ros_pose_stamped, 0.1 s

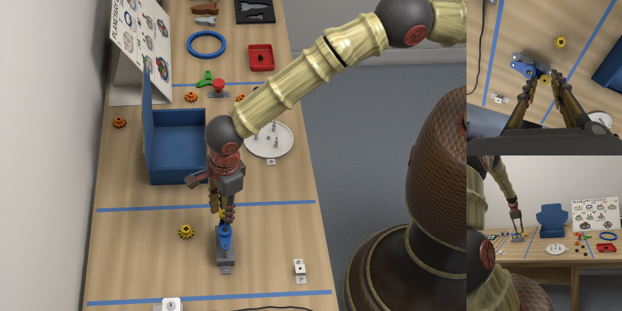R 613 437 907, 0 0 -100, 75 -66 0, 33. Camera 334 1212 2105, 20 -61 -77, -94 -33 2
pose: {position: {x: 0.6127, y: 0.4371, z: 0.9072}, orientation: {x: -0.910, y: -0.414, z: 0.000, w: 0.000}}
gripper: {position: 0.0327}

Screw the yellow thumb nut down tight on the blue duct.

pose: {position: {x: 0.6131, y: 0.4375, z: 0.9071}, orientation: {x: -0.869, y: -0.495, z: 0.001, w: 0.000}}
